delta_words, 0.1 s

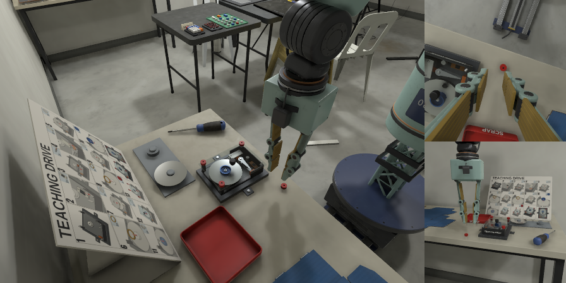R 165 495 433, -1 100 0, 69 0 -72, 31. Base. Camera 1360, -2 68 73, 100 3 0

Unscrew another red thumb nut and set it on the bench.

R left 36 up 11 away 8 cw 20 B500500500
